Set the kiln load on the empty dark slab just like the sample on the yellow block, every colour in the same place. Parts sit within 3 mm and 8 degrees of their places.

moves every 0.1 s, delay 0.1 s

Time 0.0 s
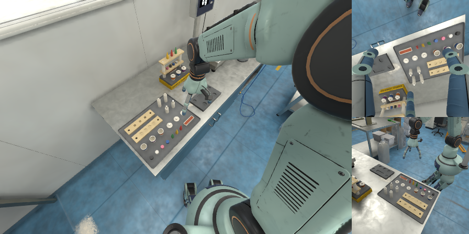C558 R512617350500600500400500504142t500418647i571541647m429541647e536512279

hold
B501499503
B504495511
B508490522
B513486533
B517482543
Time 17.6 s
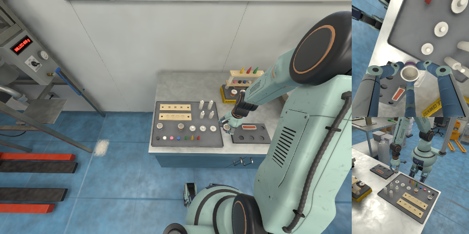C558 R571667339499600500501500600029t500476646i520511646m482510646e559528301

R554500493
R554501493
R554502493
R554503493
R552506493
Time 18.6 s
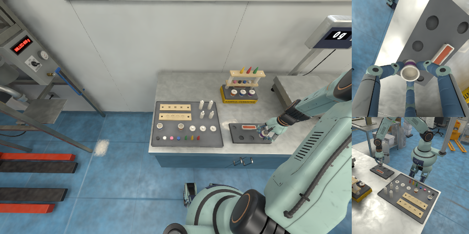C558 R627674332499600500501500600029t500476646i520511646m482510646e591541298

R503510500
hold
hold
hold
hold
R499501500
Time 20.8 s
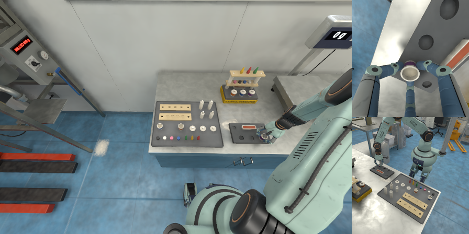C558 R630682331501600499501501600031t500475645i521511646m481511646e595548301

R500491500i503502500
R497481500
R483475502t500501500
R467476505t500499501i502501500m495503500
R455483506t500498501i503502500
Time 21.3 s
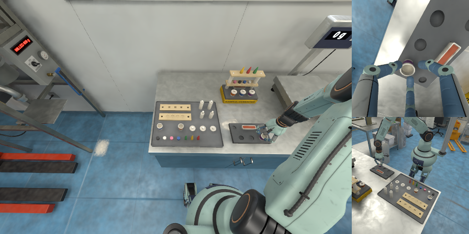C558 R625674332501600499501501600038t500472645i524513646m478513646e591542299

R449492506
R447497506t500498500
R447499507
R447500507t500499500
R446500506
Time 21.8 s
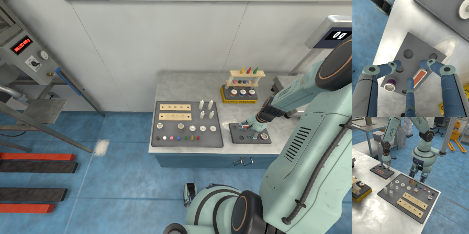C558 R597671335502600499501501600046t500469646i527515646m473515646e575533301

R446500506
R447500506
R446500506
R446500506
R447500507
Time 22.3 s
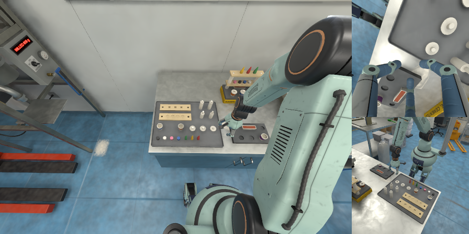C558 R567671338502600499502501600046t500469646i527515646m473515646e558530304

R446500507
R446500506
R447500506
R447500506
R446500506
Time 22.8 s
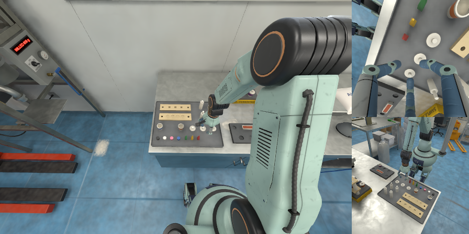C558 R537671342502600499502501600046t500469646i527515646m473515646e542531305

R446500507501500501500
R446501506
R446501506
R446500506
R447500506
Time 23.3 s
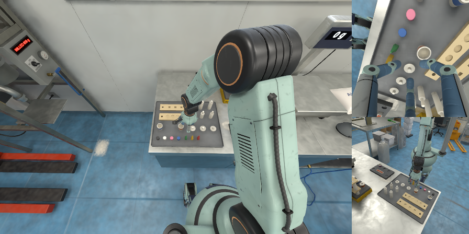C558 R507671345502600500502500600046t500469646i527515646m473515646e525534306

R447501506
R447503506
R447504506
R450505506
R456506505
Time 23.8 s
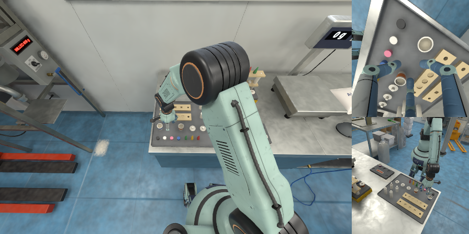C558 R478672349501600500502500600046t500469646i527515646m473515646e510541306

R468508504
R481509502
R492506501
hold
hold
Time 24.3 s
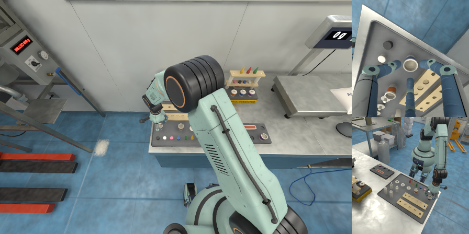C558 R465675350501600500502500600046t500469646i527515646m473515646e501549306

R500500500500500501500
R500500500
hold
hold
R500507500
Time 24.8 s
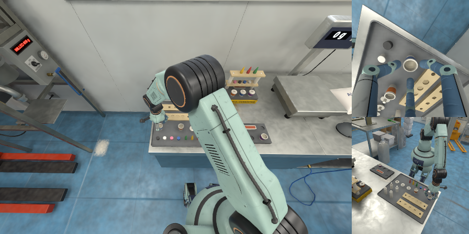C558 R465675350500600500502500600046t500469646i527515646m473515646e501548307

R500514500
R500517500
R500516500t500504500i496498500m504498500
R500511500
R500505500t500504500m504498500
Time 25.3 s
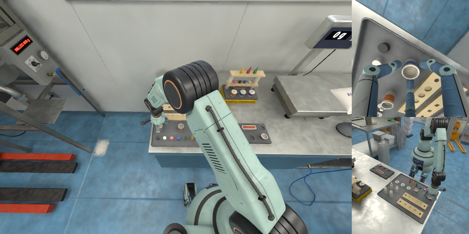C558 R465683350500600500502500600043t500471646i526514646m474515646e500553309

Rt500504500i496498500m504498500
Rt500504500m504498500
Rt500504500i497498500m504498500
Rt500500501i499500500m501500500
R500498500t500503499i495498498m505497498
R501490500t500506497i491495496m509495496
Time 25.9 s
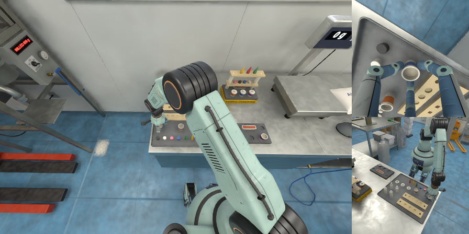C558 R465683350500600500502500600034t500475647i522513647m478513647e500554309

R505481500t500509496i489494495m511493495
R518475498
R533474496i491495497m509495496
R544480495
R550487494
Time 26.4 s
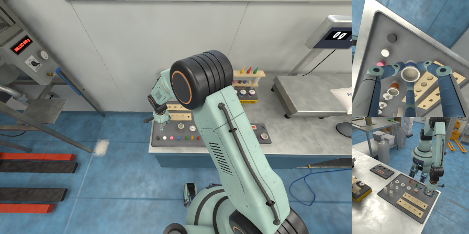C558 R473674349500600500502500600030t500477646i520512645m480511646e506544306

R552492493
R552495493
R553497494
R552498494
R552499493
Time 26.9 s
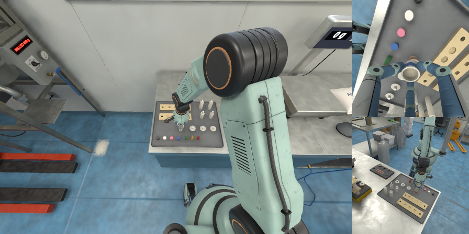C558 R502669346500600500502500600030t500477646i520512646m480512646e522534305

R553500493
R553500494
R553500493
R553499493
R553499494
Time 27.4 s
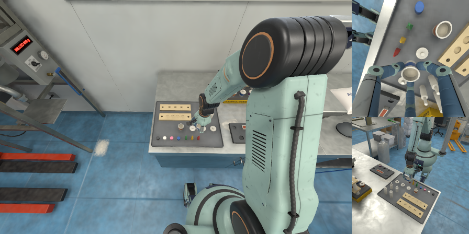C558 R531669342500600500502500600030t500477646i520512646m480512646e538530304

R553500493
R553500493
R552500493
R552500493
R553500494
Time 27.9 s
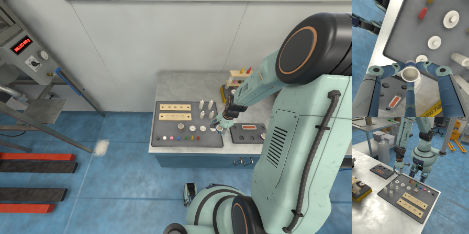C558 R560669338500600500501500600030t500477646i520512646m480512646e554529303

R553500494
R552501493
R552502493
R552504493
R552507493i492494496
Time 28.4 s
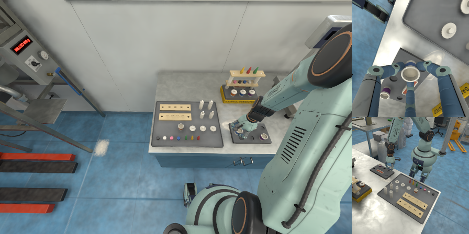C558 R589670335500600500501500600030t500477646i520512646m480512646e570531300

R548512494
R541516495
R526516497
R513515498
R504509499
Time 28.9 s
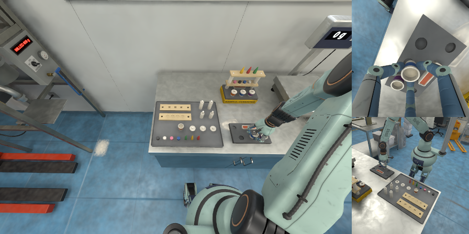C558 R612676332500600500501500600030t500477646i520511646m480512646e584539301

hold
R499500500500500499500
hold
Ri491495496m508494496
hold
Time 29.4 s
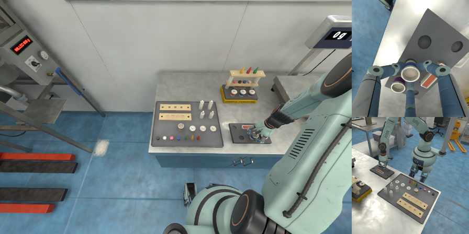C558 R614679331501600500501500600030t500477646i520511646m480512646e585540302

hold
R500501500
R501503500499500500500
R501504501498500501500
R500505500
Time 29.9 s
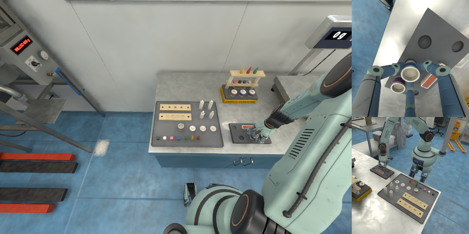C558 R614679331501600499502501600030t500477646i520511646m480511646e586541302

R499505500
R500504500
R500504500
R500504500
R500503500
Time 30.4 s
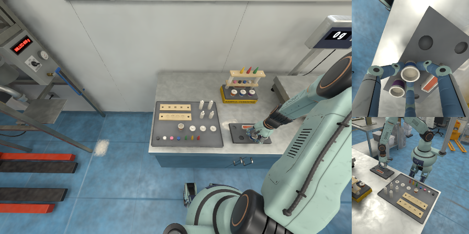C558 R614682331500600498502502600030t500477646i520511646m480511646e587543303

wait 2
Rt500503499i496497499m504497499
R500500500t500499500i500499500m501500500
Rt500498500i502501500m498501500
R500499500t500496500i503502500m497502500
R500491500i503502500m497502500
R498482501
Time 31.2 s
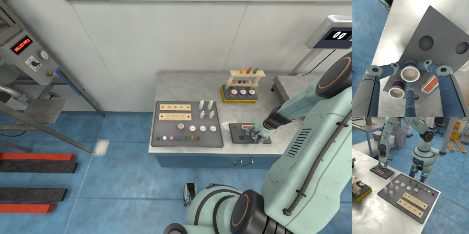C558 R614682331500600498501502600034t500474646i522512646m478512646e587544304

R485476503
R469476505t500497500i503502500m497502500
R457483507
R451492508501500500500m497502500
R448497509t500498500
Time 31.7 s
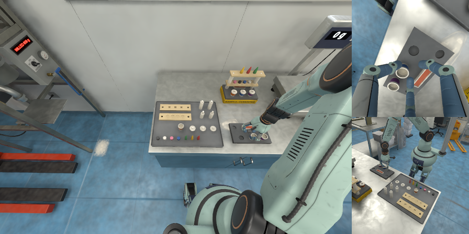C558 R602671333500600498502502600043t500470646i526514646m475514646e577534301

R448499509i501501500
R447500509
R447500508
R448500508
R448500508
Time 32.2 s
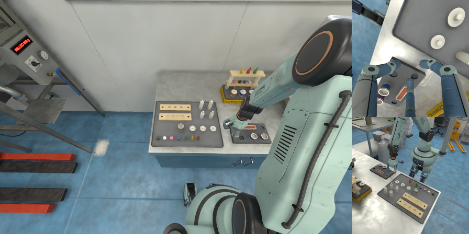C558 R573671338501600499502501600047t500468646i527515646m473515646e560531303

R448500509
R447500509
R448500508
R448500508
R448501509501500501500
